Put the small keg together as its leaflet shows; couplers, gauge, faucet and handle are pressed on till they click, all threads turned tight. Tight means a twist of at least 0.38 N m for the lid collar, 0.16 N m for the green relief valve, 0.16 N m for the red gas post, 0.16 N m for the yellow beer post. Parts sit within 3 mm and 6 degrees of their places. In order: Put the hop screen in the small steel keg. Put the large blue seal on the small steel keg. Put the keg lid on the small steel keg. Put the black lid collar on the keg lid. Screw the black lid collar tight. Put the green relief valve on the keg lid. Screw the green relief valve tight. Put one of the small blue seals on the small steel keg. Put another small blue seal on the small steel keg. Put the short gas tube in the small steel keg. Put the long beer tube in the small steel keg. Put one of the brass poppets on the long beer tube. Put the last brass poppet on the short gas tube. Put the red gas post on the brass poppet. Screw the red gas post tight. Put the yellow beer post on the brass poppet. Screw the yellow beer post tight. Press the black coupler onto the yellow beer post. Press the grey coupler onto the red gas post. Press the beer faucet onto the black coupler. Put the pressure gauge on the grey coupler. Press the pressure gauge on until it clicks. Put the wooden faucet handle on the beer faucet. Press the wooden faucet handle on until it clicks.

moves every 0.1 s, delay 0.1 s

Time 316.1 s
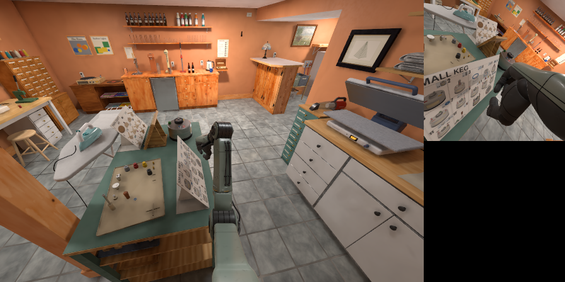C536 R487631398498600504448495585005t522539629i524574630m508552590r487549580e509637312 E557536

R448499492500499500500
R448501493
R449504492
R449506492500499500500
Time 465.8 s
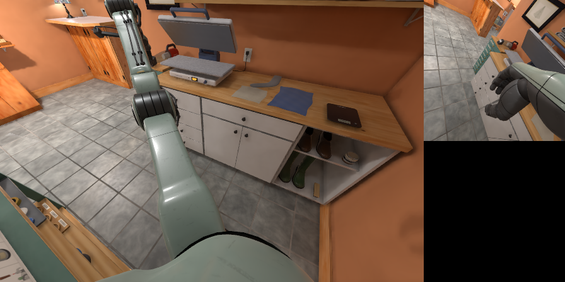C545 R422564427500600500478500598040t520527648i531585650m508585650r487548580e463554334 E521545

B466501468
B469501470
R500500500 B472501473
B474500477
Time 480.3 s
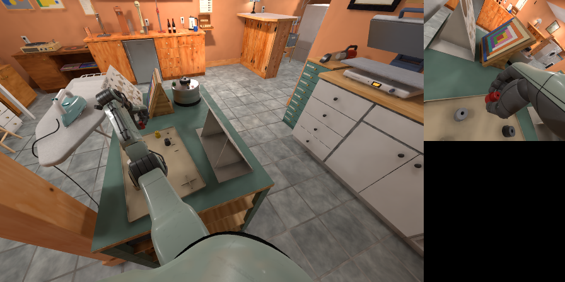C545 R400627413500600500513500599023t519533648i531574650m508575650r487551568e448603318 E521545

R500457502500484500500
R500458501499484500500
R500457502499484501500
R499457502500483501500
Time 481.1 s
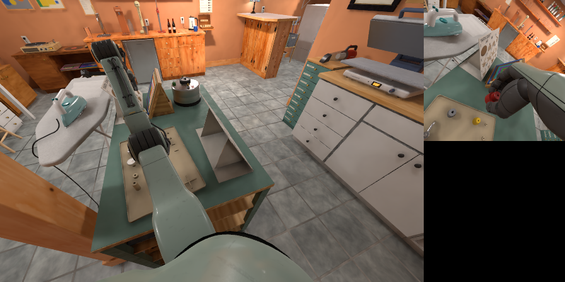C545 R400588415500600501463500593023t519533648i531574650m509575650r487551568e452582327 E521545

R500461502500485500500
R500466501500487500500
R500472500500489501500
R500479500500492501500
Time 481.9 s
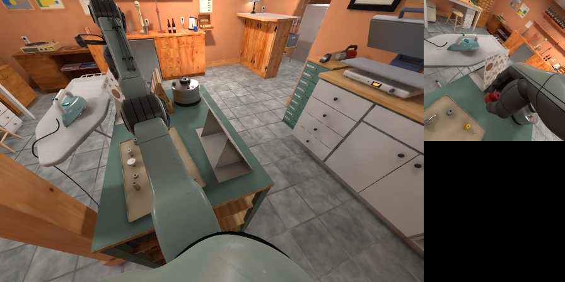C545 R399567415500600500438500578022t519533648i531574650m509575650r487551568e457556331 E521545

R500500500
B497500497
B489500489
B478500478
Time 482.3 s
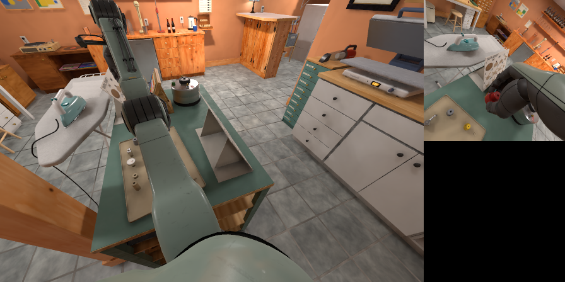C545 R399568415500600500438500579022t519533648i531574650m509575650r487551568e456557331 E521545

R501498498 B468501468
B459501460
R502498499 B452502453
B447502448
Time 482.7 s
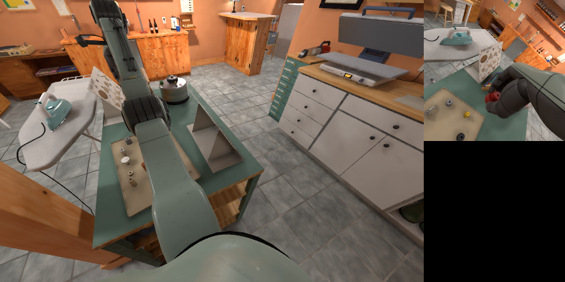C545 R399567415499600500438500579022t519533648i531574650m509575650r487551568e455557333 E521545

B445503445
R500500499 B445503446
B448502449
B453502455
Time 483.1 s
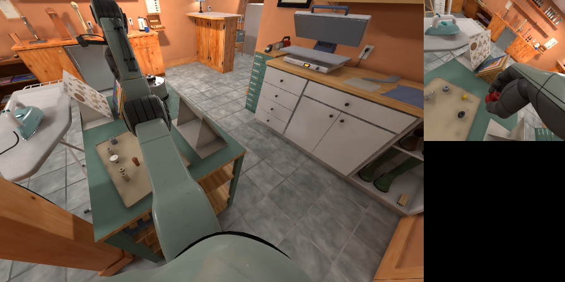C545 R400567416499600500438499579022t519533648i531574650m509575650r487551568e456557334 E521545

B460502459
R500501501 B469501469
B480501481
R498501501 B491500491
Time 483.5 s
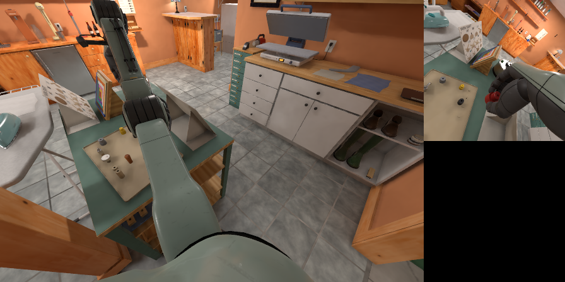C545 R400567416499600500438499579022t519533648i531574650m509575650r487551568e456558333 E521545

B502500495
B511500490
B519500481
B527500472
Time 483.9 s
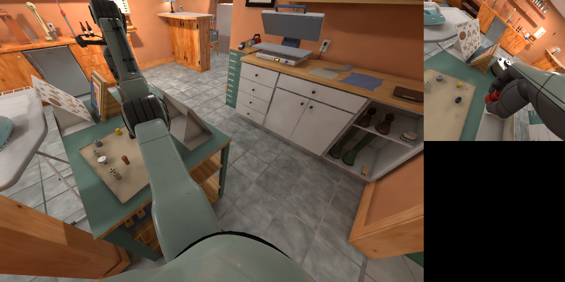C545 R400567416500600501438499579022t519533648i531574650m509575650r487551568e456557330 E521545

B535499465
R502501502m499492497 B541499458
B547498455
R502500501 B552498451
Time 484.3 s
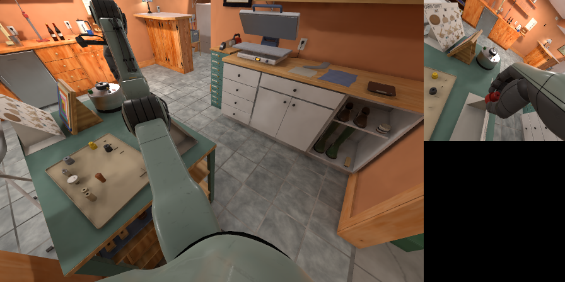C545 R400567416500600500438499579022t519533648i531574650m508575650r487551568e454557328 E521545

B556497448
B558497444
B559497444
B560497444
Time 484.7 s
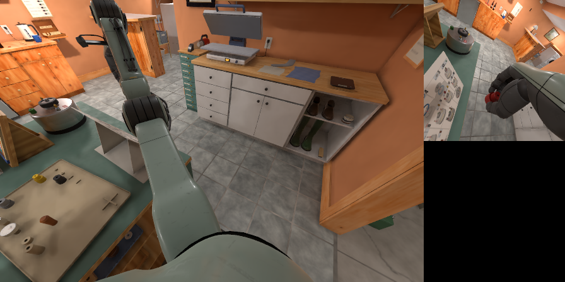C545 R400568416500600500438500579022t519533648i531574650m508575650r487551568e454557327 E521545

B560497444
B557497447
B554497450
B549497455
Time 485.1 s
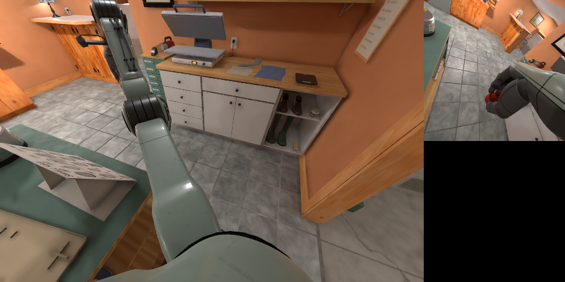C545 R400568416499600500438500579022t519533648i531574650m508575650r487551568e454557327 E521545

B543498461
B537498467
B530499473
R499499498 B523499480
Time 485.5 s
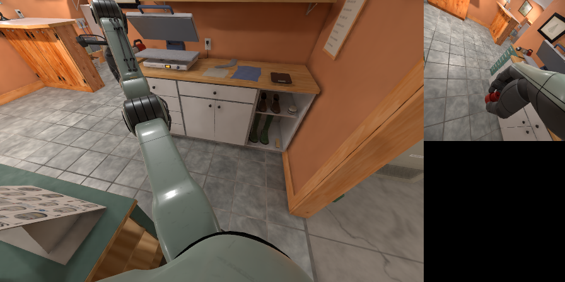C545 R400567416499600500438500579022t519533648i531574650m508575650r487551568e455557329 E521545

B514499487
R498499497 B506499494
hold
hold
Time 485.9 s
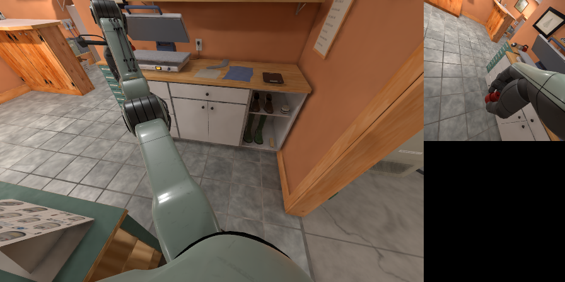C545 R399568415499600500438500579022t519533648i531574650m508575650r487551568e457557331 E521545

R500499500
hold
hold
hold
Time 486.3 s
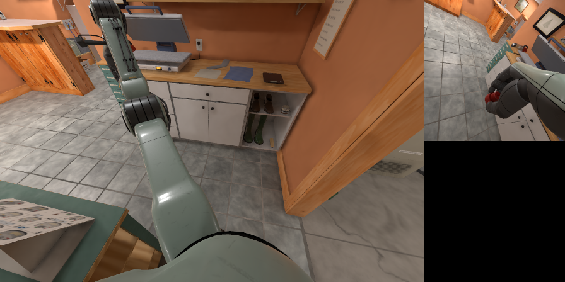C545 R399567415500600500438500579022t519533648i531574650m508575650r487551568e456557331 E521545

hold
B501500501
B502500502
B505500505
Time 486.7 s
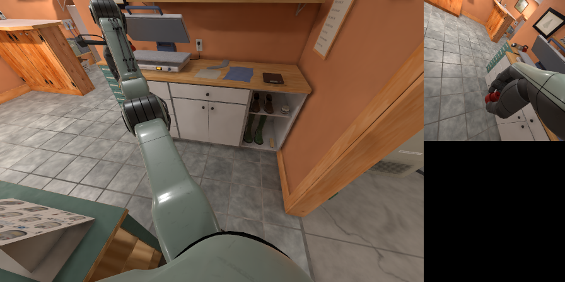C545 R399567415500600500438499579022t519533648i531574650m508575650r487551568e457557331 E521545

B509500508
B512500512
B515500515
B518500518
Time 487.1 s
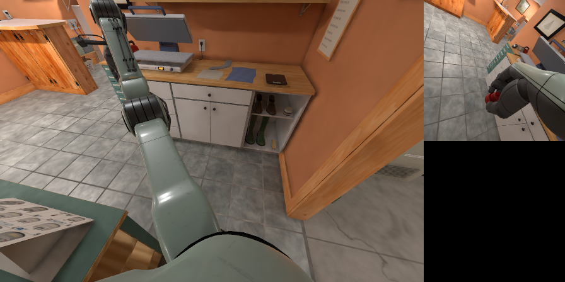C545 R399567415499600500438499579022t519533648i531574650m508575650r487551568e457557331 E521545

B520501520
R500500500 B523501523
B526501524
B529501526
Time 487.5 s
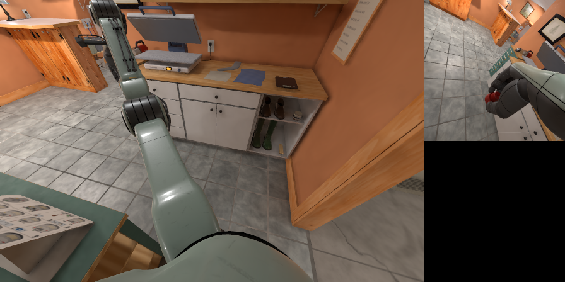C545 R399567415500600500438499579022t519533648i531574650m508575650r487551568e457557330 E521545

B532501529
R499500500 B534501532
B537502534
Rt500512497m500492496 B539502536
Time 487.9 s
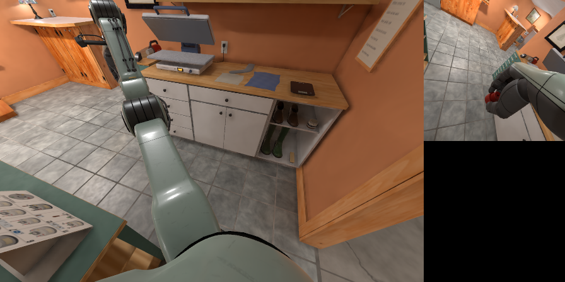C545 R399567415499600500438499579022t519533648i531574650m508575650r487551568e457557330 E521545

B542502536
B544502537
B546502540
B548502542
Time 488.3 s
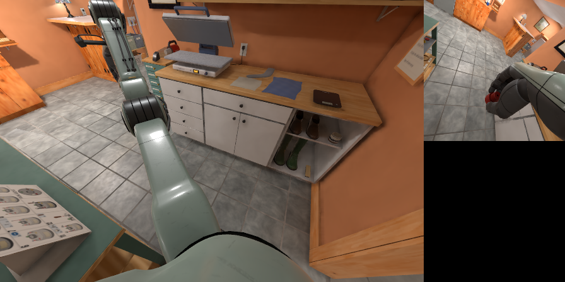C545 R399567415499600500438499579022t519533648i531574649m508574649r487551568e457557329 E521545

B551503543
B553503545
B554503545
B556503546
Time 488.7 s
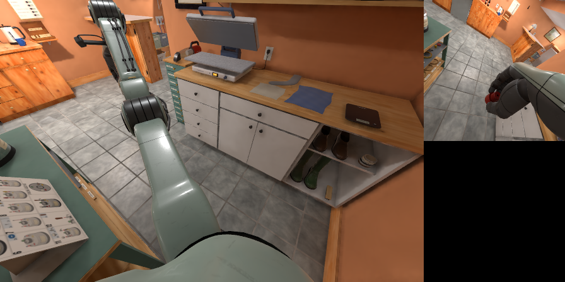C545 R399567415500600500438499579022t519533648i531574649m508574649r487551568e457557329 E521545

B557503548
B559503549
B560503551
B562503553
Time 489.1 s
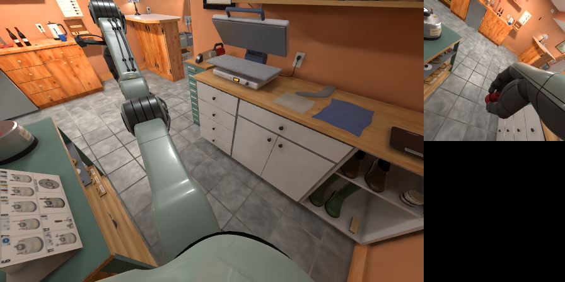C545 R399567415500600500438499579022t519533648i531574649m508574649r487551568e457557329 E521545

B563504554
R499500500 B563504554
B564504554
B565504554
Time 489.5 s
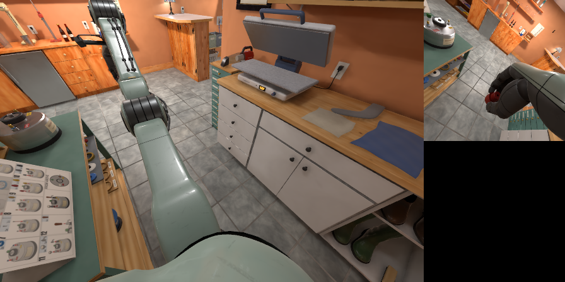C545 R399567415500600500438500579022t519533648i531574649m508574649r487551568e457557329 E521545

B566504555
B566504556
B566504556
R499500499 B567504556
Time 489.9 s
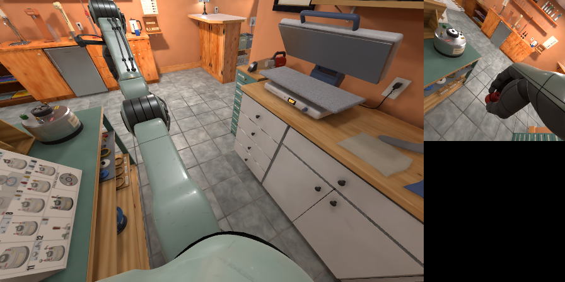C545 R399567415499600500438499579022t519533648i531574649m508574649r487551568e457557328 E521545

B567504556
B566504557
B566504556
B566504555
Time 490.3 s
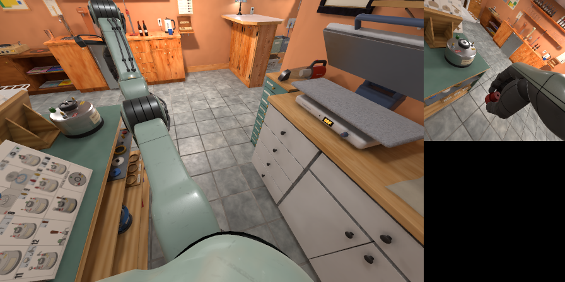C545 R399567415499600500438500579022t519533648i531574649m508574649r487551568e457557328 E521545

B565504555
B564504554
B564504552
B563503551
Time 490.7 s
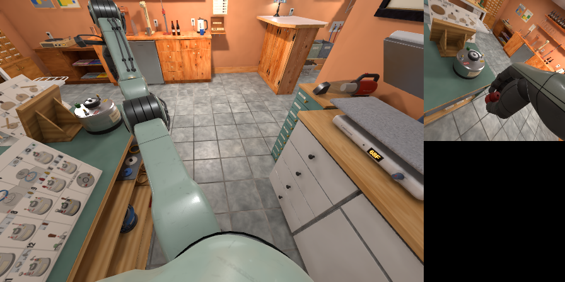C545 R399567415500600500438500579022t519533648i531574649m508574649r487551568e457557329 E521545

B562503550
B561503551
B559503549
B558503547
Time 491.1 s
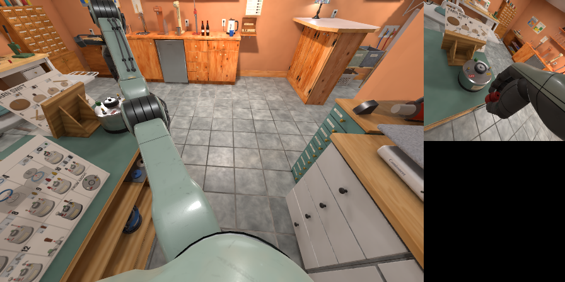C545 R399567415499600500438499579022t519533648i531574649m508574649r487551568e457557329 E521545

B556503546
B554503545
B553502542
B551502540
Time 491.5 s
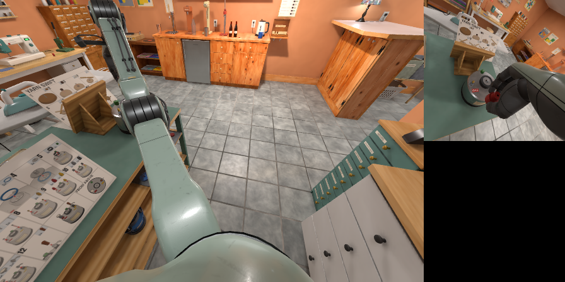C545 R399567415500600500438500579022t519533648i531574649m508574649r487551568e457557329 E521545

B549502540
B547502538
R500500499 B545502536
B543501534
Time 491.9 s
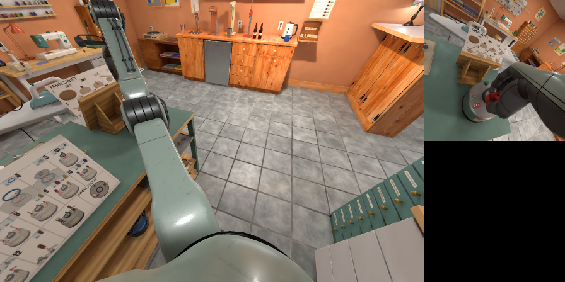C545 R399567415500600500438500579022t519533648i531574649m508574649r487551568e457557329 E521545

Rt501513497m500493497 B540501531
R501499500 B538501531
B536501529
B533501526
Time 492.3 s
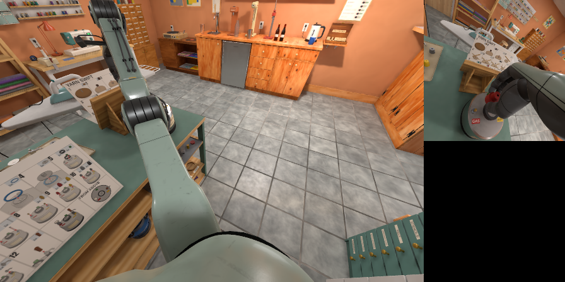C545 R399567415499600500438499579022t519533648i531574649m508575649r487551568e457557330 E521545

B530501524
B527500521
B525500518
R501499500 B522500518
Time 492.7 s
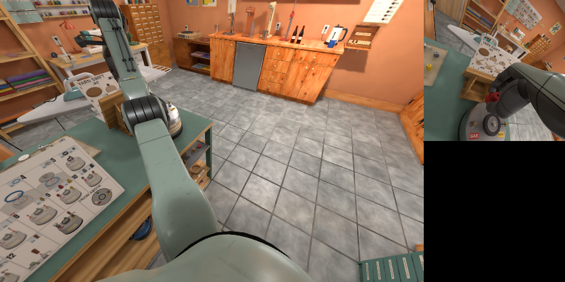C545 R399567415500600500438500579022t519533648i531574649m508575649r487551568e457557330 E521545

R501500500 B519500517
R501500500 B516500514
B513500512
B510500510
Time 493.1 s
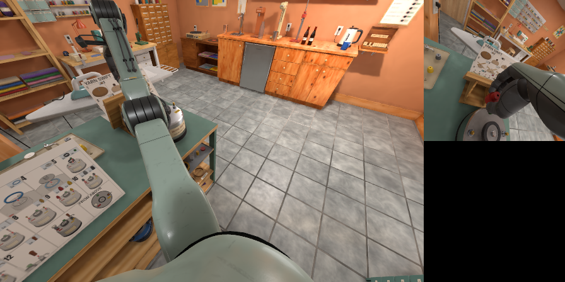C545 R399568415500600500438500579022t519533648i531574649m508575649r487551568e457557331 E521545

B507500508
B505500506
hold
hold
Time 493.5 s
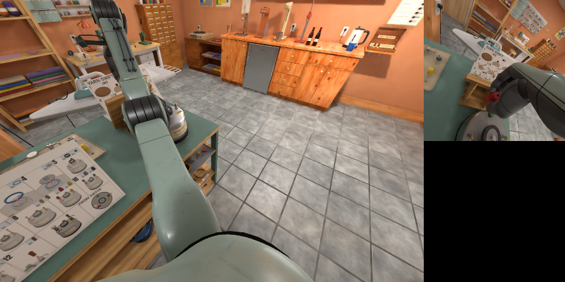C545 R399567415500600500438500579022t519533648i531574649m508575649r487551568e457557331 E521545

hold
R507510497500495500500 B500500500
R515523496500490500500
R522532496500488500500
